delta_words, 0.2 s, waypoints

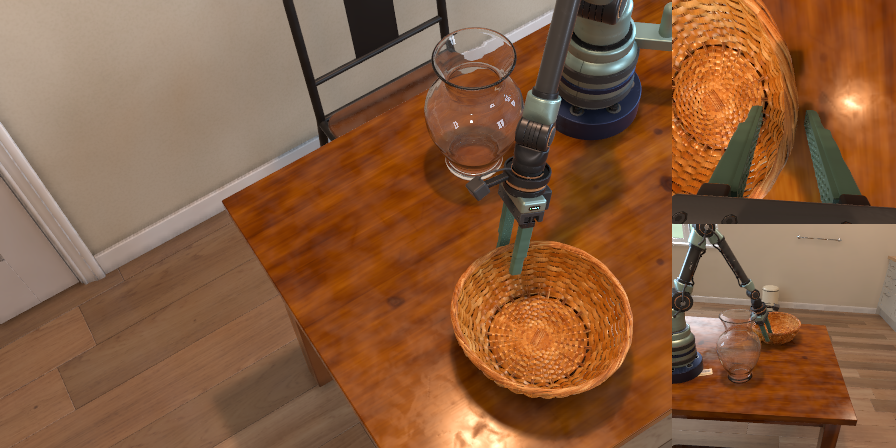R 116 1237 735, -16 94 -32, -29 26 92, 42. Camera 1306, -11 83 55, 99 13 0

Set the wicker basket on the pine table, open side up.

R left 3 away 1 tipaway 0 open 4
